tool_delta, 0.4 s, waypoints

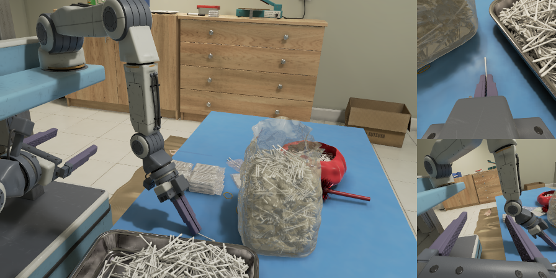R -270 279 627, 19 7 98, 93 30 -20, 80. L -15 528 683, 52 79 -33, -54 0 -84, 2. Camera 543, 1 39 92, 100 -4 0

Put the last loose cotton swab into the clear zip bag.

R500500500 L539468421496500506503
